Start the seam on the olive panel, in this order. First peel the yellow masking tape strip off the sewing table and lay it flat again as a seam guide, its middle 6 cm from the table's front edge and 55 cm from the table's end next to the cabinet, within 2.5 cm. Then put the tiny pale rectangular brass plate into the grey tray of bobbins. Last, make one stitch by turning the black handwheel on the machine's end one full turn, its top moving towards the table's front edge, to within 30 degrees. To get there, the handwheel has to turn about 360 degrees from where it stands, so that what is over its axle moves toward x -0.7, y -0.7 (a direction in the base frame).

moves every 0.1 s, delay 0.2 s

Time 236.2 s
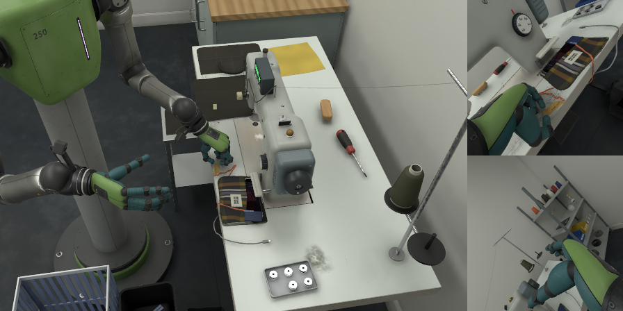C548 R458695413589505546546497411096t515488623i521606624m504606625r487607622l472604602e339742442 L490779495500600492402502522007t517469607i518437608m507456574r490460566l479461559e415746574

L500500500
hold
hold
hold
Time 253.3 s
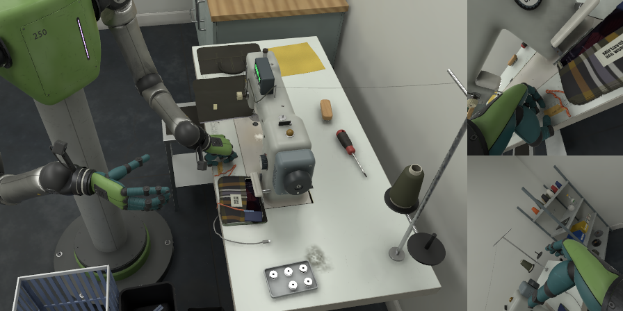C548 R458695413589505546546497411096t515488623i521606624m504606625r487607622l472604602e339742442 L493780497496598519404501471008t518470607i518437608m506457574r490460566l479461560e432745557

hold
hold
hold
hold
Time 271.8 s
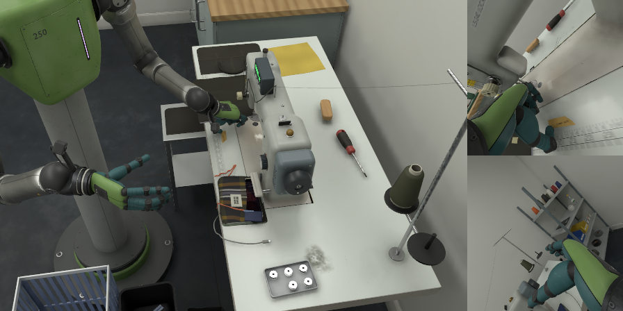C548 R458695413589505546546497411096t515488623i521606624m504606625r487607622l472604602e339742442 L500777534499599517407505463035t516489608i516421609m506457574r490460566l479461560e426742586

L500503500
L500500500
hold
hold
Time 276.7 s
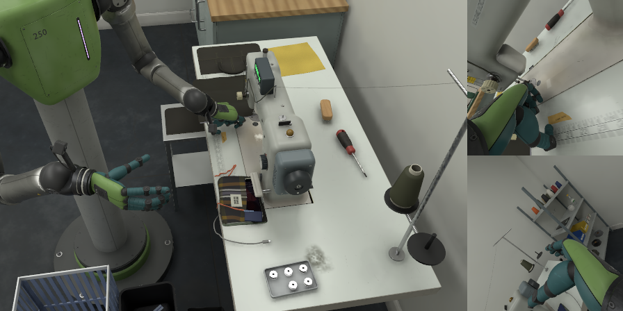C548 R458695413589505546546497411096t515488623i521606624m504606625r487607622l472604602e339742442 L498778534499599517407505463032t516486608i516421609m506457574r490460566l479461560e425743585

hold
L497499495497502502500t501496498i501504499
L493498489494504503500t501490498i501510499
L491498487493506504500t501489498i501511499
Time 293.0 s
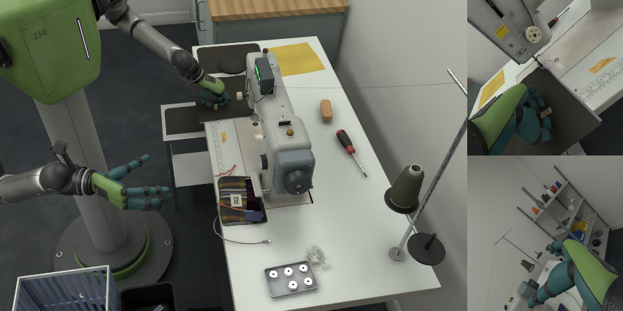C548 R458695413589505546546497411096t515488623i521606624m504606625r487607622l472604602e339742442 L487779566503600496400502496013t517473607i517433608m506457575r490460566l478461559e399717625

L499502500501500498500
L500502500
L500502500
L500502500
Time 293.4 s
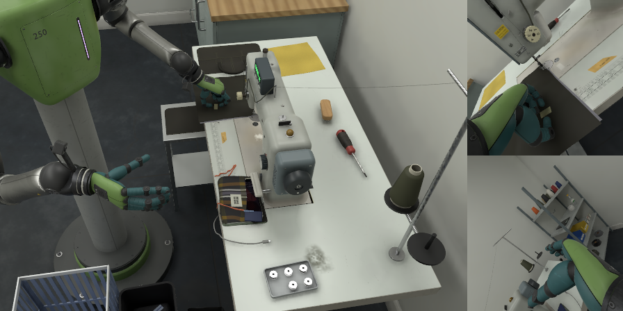C548 R458695413589505546546497411096t515488623i521606624m504606625r487607622l472604602e339742442 L487780566505600497400505496013t517473607i517433608m506457575r490460566l478461559e397717624

L500503500
L500500500t500501500
hold
hold
hold
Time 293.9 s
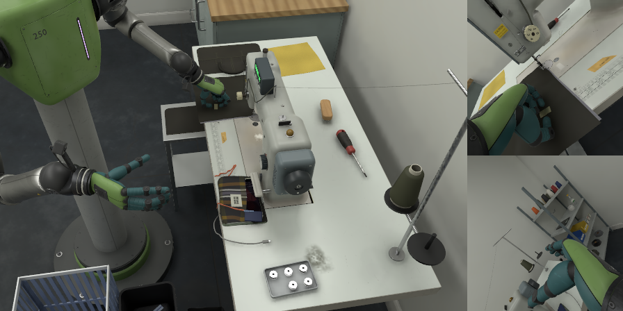C548 R458695413589505546546497411096t515488623i521606624m504606625r487607622l472604602e339742442 L487780566505600497400505496013t517473606i517433608m506457575r490460566l478461559e397718623

hold
hold
hold
L500501500
hold
L500502500
hold
hold
Lt500500501
hold
hold
Lt501500502
hold
Lt501501502
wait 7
Lt500502501
hold
L500502500
hold
hold
hold
hold
hold
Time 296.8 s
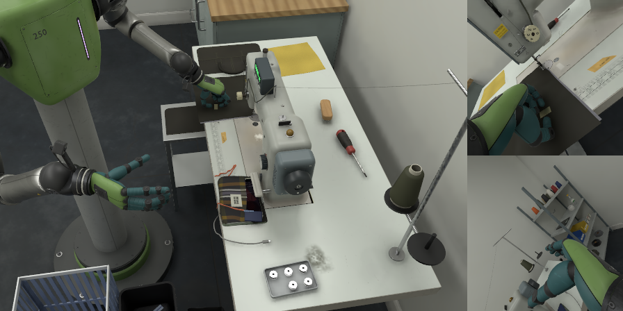C548 R458695413589505546546497411096t515488623i521606624m504606625r487607622l472604602e339742442 L487780566505600497400505496013t517473606i517433608m506457575r490460566l478461559e397718623

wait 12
L500502500499500501500t501502501
L500501500498500503500
L500501501498500504500
hold
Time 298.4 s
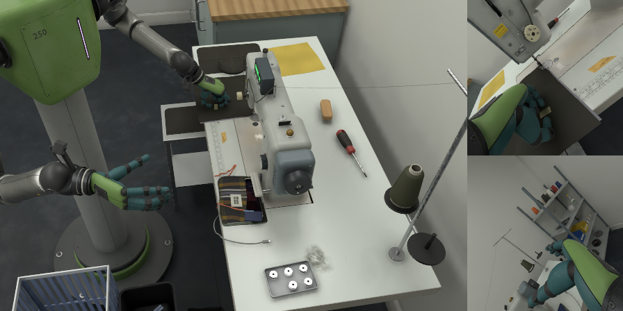C548 R458695413589505546546497411096t515488623i521606624m504606625r487607622l472604602e339742442 L487780566504600496400503496013t517473606i517433608m506457575r490460566l478461559e398718624

hold
Lt500501500
hold
hold
Lt499500500
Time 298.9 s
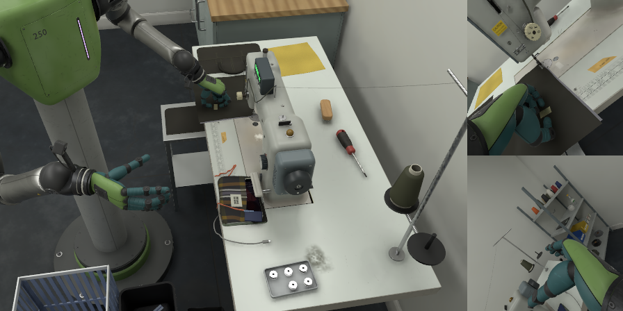C548 R458695413589505546546497411096t515488623i521606624m504606625r487607622l472604602e339742442 L487780566501600495400500496014t518474607i517433608m506457575r490460566l478461559e400717625

Lt499499500i500502500
Lt500495500i501505500
hold
Li500505500
Lt500498500i500505500
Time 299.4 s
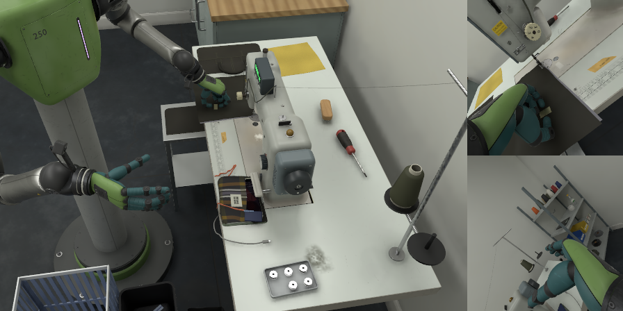C548 R458695413589505546546497411096t515488623i521606624m504606625r487607622l472604602e339742442 L487780566501600495400501496010t517471607i518436608m506457575r490460566l478461559e399717625

Lt500498500i501505500
Lt500498500i501505500
Lt500497500i501505500
Lt500496500i500505500
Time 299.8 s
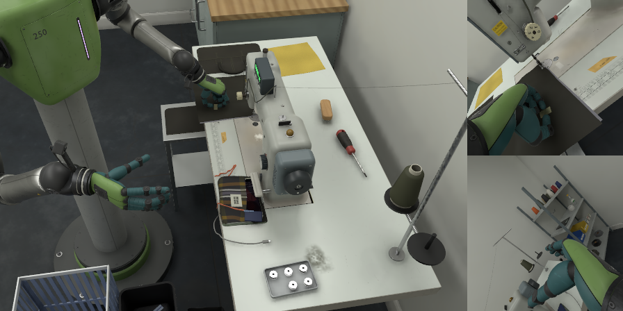C548 R458695413589505546546497411096t515488623i521606624m504606625r487607622l472604602e339742442 L487780566501600495400501496004t518468607i519441608m506457575r490460566l478461559e399717625

Lt500501500i500501500
Lt500497498i500504498m500500499r500500499
Lt501496497i501505497m500500497r500500497l501500497
hold
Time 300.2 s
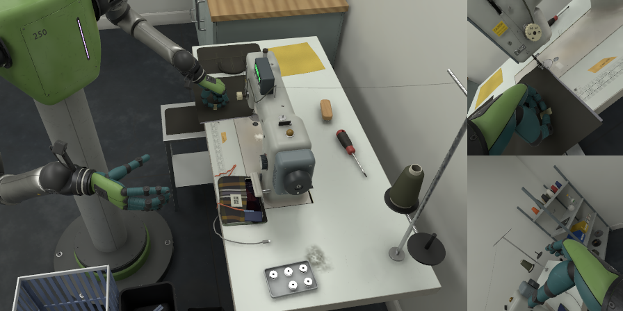C548 R458695413589505546546497411096t515488623i521606624m504606625r487607622l472604602e339742442 L487780566501600495400501496003t517467607i519443609m506457575r490460566l478461559e399717625

Lm500500497r500500497
Lm500500497r500500497l500500498
Lm500500497l500500498
L500500500m500500497r500500497l500500498
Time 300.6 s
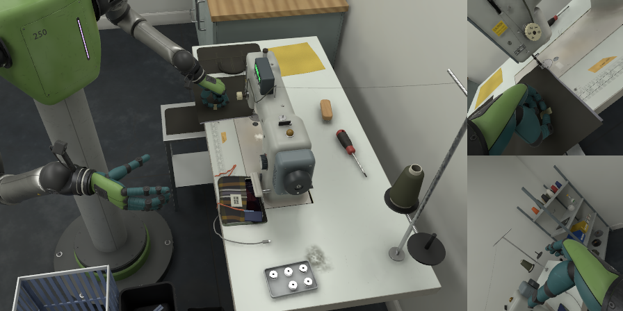C548 R458695413589505546546497411096t515488623i521606624m504606625r487607622l472604602e339742442 L487780566501600495400501496002t518467607i519443608m506457571r491460563l479461556e399717625

hold
L500501499m500500497r500499498l500499498
hold
hold
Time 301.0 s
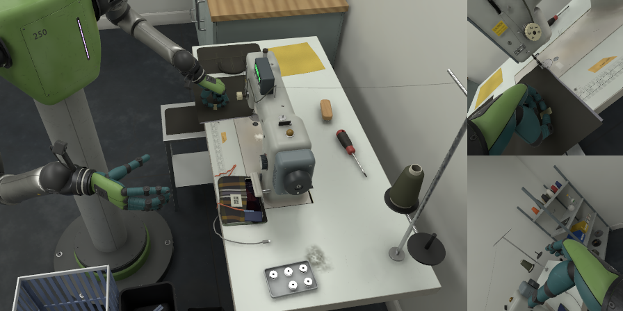C548 R458695413589505546546497411096t515488623i521606624m504606625r487607622l472604602e339742442 L487780566501600495400501496002t518467607i519443608m506457567r491460560l479461554e400717625

Lm500499498r499499499l500499499
L500500500
L500497500
L500494500r500499499
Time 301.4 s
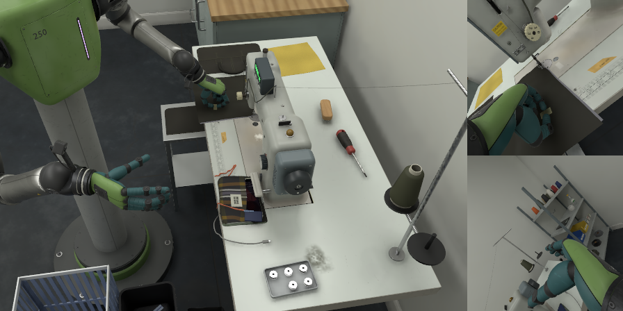C548 R458695413589505546546497411096t515488623i521606624m504606625r487607622l472604602e339742442 L487780566501600495400501496003t518467607i519443608m506456565r490459558l478459552e400717625

L500491500
L500491500
L500491500
L500491500
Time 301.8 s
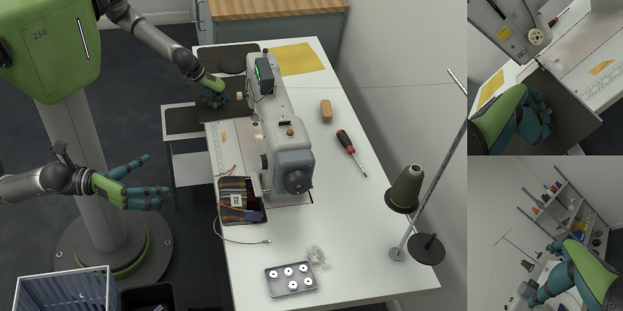C548 R458695413589505546546497411096t515488623i521606624m504606625r487607622l472604602e339742442 L487777566501600495400501496003t518467607i519443608m506456564r490458557l478459552e400716625

L500491500
L500492500
hold
hold
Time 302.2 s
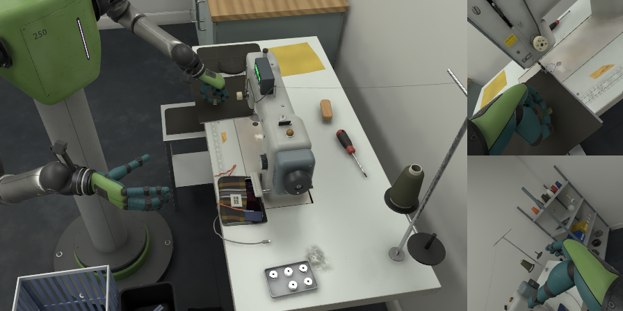C548 R458695413589505546546497411096t515488623i521606624m504606625r487607622l472604602e339742442 L487773566501600495400501496003t518467607i519443608m506456564r490458557l478459552e400715626

hold
hold
hold
Rt512494498i501507497m500509499r499507498l498504498
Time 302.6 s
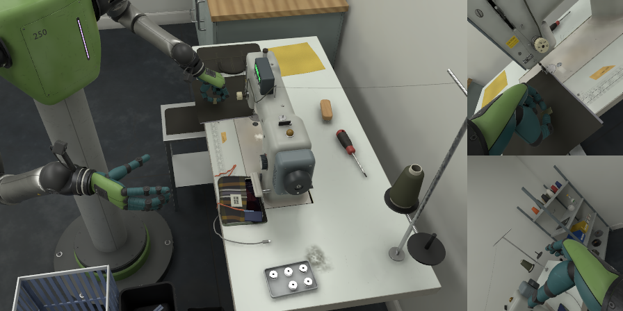C548 R458695413589505546546497411096t515488623i521606624m504606625r487607622l472604602e339742442 L487773566501600495400501496003t518467607i519443608m506455564r490458557l478459552e400715627

Rt519485493i501509496m500518495r498517493l496506496
Rt518481490i501509496m501518494r497517492l495505497
Rt518486490i501508496m501518492r497517491l496505497
Rt517493492i501508496m500517491r498516489l497505496
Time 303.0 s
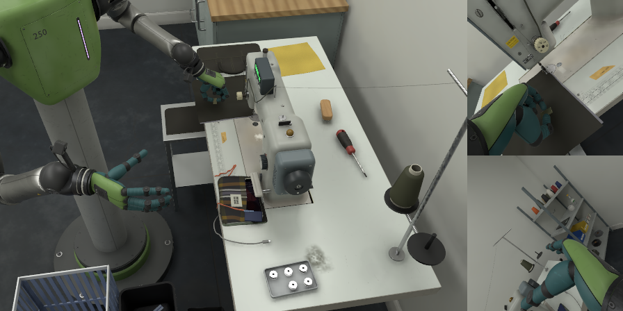C548 R458695413589505546546497411096t530478619i522611622m504620622r486619617l469608600e339742442 L487773566501600495400501496003t518467607i519443608m506455564r490458557l478459552e400715627

Rt518496492i501508496m500515491r498515488l498505496
Rt519498491i501508495m500511492r499513488l498505496
Rt518500492m500508495r499508492l498505496
Rt515501492i500504497m500506496l498504496
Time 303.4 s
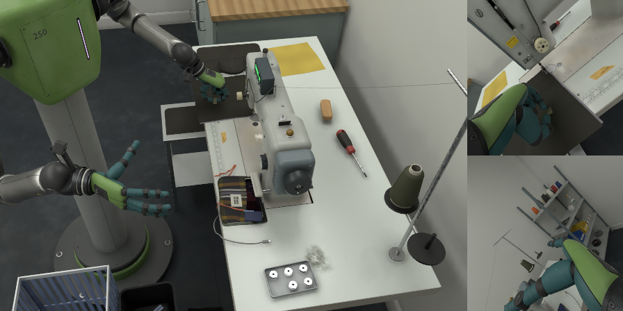C548 R458695413589505546546497411096t552469609i523619618m504641612r483639603l466613596e339742442 L487773566501600495400501496003t518467607i519443608m506455564r490458557l478459552e400715627

Rt515502492m500505497l499504495
Rt515502490m500505496l499504495
Rt513503491m500505495l499504495
Rt513503490m500503497l498504495
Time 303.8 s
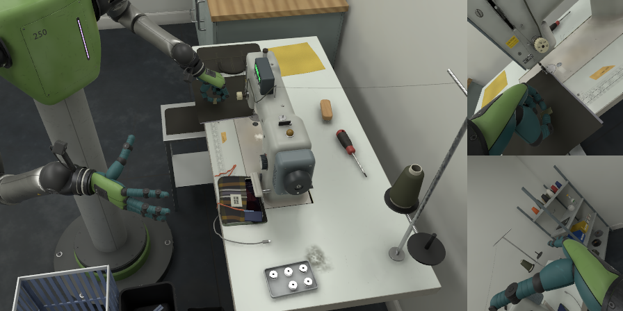C548 R458695413589505546546497411096t574471599i523620617m504649606r482645597l464616593e339742442 L487773566501600495400501496003t518467607i519443608m506455564r490458557l478459552e400715627

Rt511503491l498504495
Rt510503492l498504495
Rt511504489l499504495
Rt511504488l499504495
